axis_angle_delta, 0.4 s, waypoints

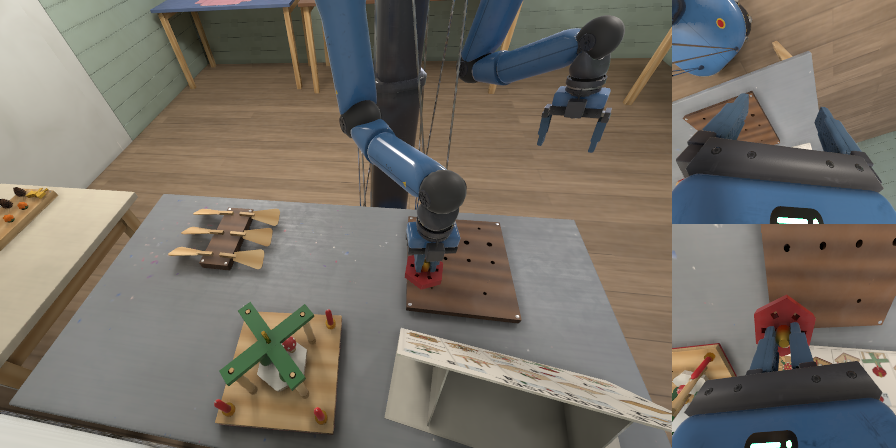R 493 -124 117, 0 0 -100, 21 98 0, 20. L 310 287 233, 19 6 -98, 73 66 18, 94. Base. Camera 845 -347 721, -65 6 -76, 19 98 -8

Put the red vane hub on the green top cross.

right position: 3.9 -12.6 7.2; rotation: -0.02 0.02 -1.00 16.3; gripper: 0.0
left position: 0.0 0.0 0.0
base: 0.0 0.0 0.0
